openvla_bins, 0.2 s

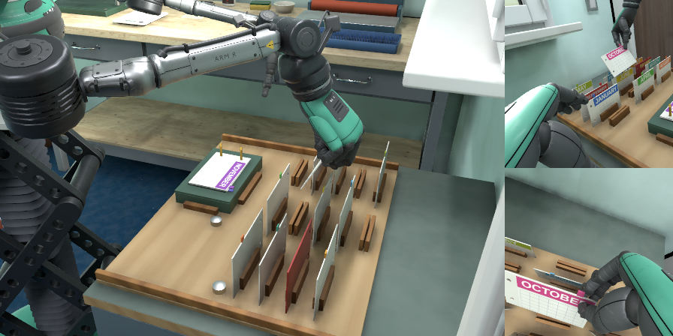R 122 -21 799, -14 58 80, 84 50 -22, 0, tips 15 40 123, 23 52 125, 6 52 124, -10 42 56, -22 42 51. L 67 -193 1177, -10 99 -12, -58 4 81, 96, tips 15 12 123, 21 -106 124, 4 -106 125, -13 -107 122, -28 -104 102. Base. Camera 580, 0 -86 -52

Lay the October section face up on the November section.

102 122 146 137 114 164 1 128 128 128 128 128 128 128 128 128 128 128 128 128 128 128 128 128 128 128 128 128 255 128 128 128 128 128 128 128 128 128 128 128 128 128 128 128 128 128 128
